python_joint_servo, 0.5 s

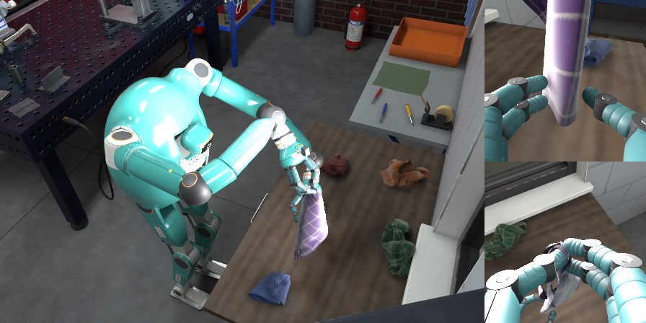R joints 96 39 -58 89 48 -105 173, 609 -124 1156, 65 -30 -70, -42 -91 0, 0, tips 0 -5 142, 12 6 145, -12 5 144. L joints 56 30 -48 63 -60 44 -166, 575 -33 882, 19 -91 -36, -98 -20 0, 35, tips 0 26 145, 12 -26 146, -12 -26 146. Torso joints 486. Base. Camera 806 -933 2078, -33 63 -70, 91 42 -4
right.servo_j([1.678, 0.680, -1.008, 1.547, 0.832, -1.839, 3.013])
right.gripper.move(0.000)
right.move_thumb(0.000, -0.005, 0.142)
right.move_index(0.012, 0.006, 0.145)
right.move_middle(-0.012, 0.005, 0.144)
left.servo_j([0.983, 0.516, -0.842, 1.106, -1.041, 0.770, -2.893])
left.gripper.move(0.035)
left.move_thumb(0.000, 0.026, 0.145)
left.move_index(0.012, -0.026, 0.146)
left.move_middle(-0.012, -0.026, 0.146)
torso.move(0.486)
base.move(0.000, 0.000, 0.000)

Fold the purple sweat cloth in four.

right.move_thumb(0.000, 0.010, 0.133)
right.move_index(0.012, -0.007, 0.139)
right.move_middle(-0.012, -0.008, 0.137)
left.gripper.move(0.024)
left.move_thumb(0.000, 0.020, 0.144)
left.move_index(0.012, -0.021, 0.146)
left.move_middle(-0.012, -0.019, 0.145)
